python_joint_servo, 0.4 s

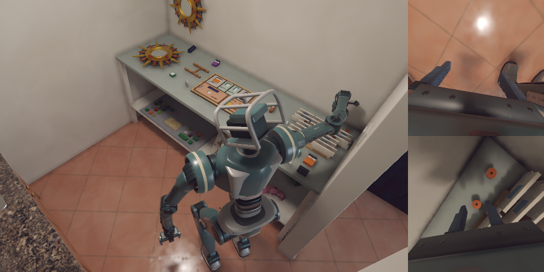R joints 62 91 -66 40 -99 79 -125, 222 -839 877, -6 -25 -97, -97 26 -1, 42. L joints 10 27 -113 28 -139 0 -110, 96 375 295, -1 1 -100, 0 -100 -1, 110. Torso joints 310. Base. Camera -489 453 1996, 60 -28 -75, -39 -92 4
right.servo_j([1.085, 1.596, -1.154, 0.698, -1.722, 1.375, -2.181])
right.gripper.move(0.042)
left.servo_j([0.176, 0.464, -1.968, 0.487, -2.431, 0.002, -1.926])
left.gripper.move(0.110)
torso.move(0.310)
base.move(0.000, 0.000, 0.000)

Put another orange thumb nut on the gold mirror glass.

right.servo_j([0.968, 1.562, -1.263, 0.666, -1.554, 1.223, -2.171])
left.servo_j([0.175, 0.463, -1.969, 0.486, -2.430, 0.001, -1.926])
